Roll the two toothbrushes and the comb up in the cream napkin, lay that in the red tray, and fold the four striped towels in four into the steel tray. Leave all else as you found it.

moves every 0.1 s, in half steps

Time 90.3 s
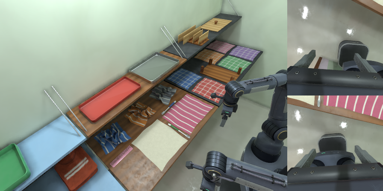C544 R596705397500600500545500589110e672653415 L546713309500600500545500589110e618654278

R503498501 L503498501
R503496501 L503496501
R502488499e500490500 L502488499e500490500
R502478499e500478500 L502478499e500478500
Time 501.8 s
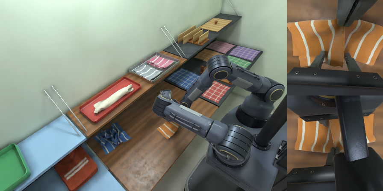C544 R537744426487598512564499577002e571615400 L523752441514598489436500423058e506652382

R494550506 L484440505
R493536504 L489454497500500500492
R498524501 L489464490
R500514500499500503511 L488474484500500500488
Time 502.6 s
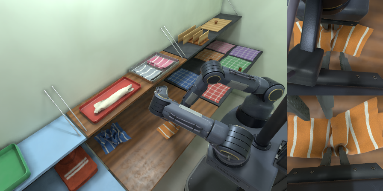C544 R536754427487598511564500577026e566623404 L516740435514598489436500423026e502643374

L480504456
L482508460500500500488
R502498499 L484512460
L486514462
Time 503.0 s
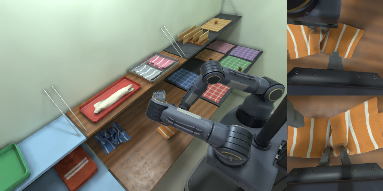C544 R536754427487598511564500577026e566623404 L512742427514598489436501423000e498642367

R502496499 L490510473
hold
R503498501
hold
hold
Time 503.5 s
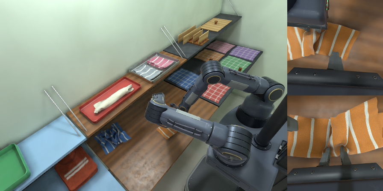C544 R536753427487598511564500577026e566622404 L510743424514598489436501423000e497642365

hold
hold
L504498502
hold
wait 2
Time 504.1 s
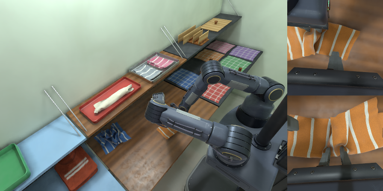C544 R536753427487598511564500577026e566622404 L510743424514598489436501423000e498642365

R503474501 L498506485
R503450501 L493514474
R503446501 L491514470
R506460506500500500493 L491512475
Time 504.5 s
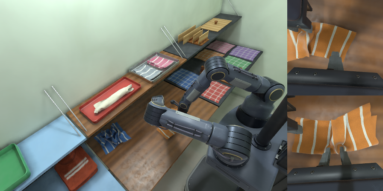C544 R536745427487598511564500577026e570616402 L509746419514598489436501423000e496642363

R511474526 L492510479
R518484548500500500486 L495508484
R525492570 L500504488
R525496581500500500496 L501502490
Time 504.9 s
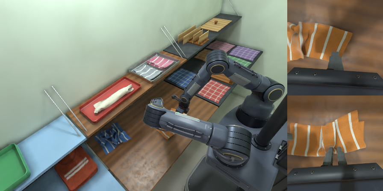C544 R539742438487598511564500577006e572613410 L507748416514598489436501423000e495643360

R523504582 L500502493
R516514575500500500494 L499502494
R512524568 L501502494
R509530563
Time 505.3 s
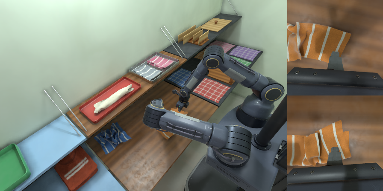C544 R542745452487599511564500577000e573615425 L507748415514598489436500423000e495643359

R508522540
R505510516
L502498499
hold
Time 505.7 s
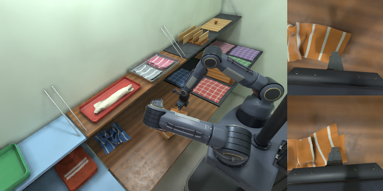C544 R543748457487599511564500577000e573618430 L507748415514598489436500423000e495643359

R498500501 L502500499
R489512509 L502512496
R481522514 L503524493
R481528514 L503530493
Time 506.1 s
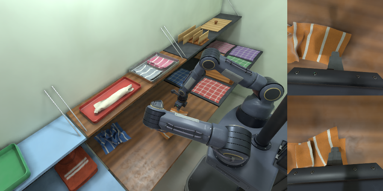C544 R540751459487599511564500577000e572621431 L507752414514598489436501423000e495644360

R487528510 L503528493
R496528505 L502526496
R499524503 L502524499
R502514499 L503516501
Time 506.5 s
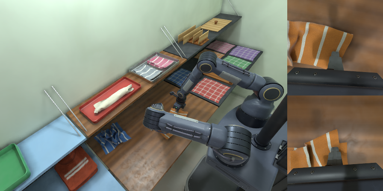C544 R539757460487599511564500577000e570627432 L507757414514598489436501423000e495648361

R500504500
hold
hold
R510500505 L494502494
R521500511 L487502487
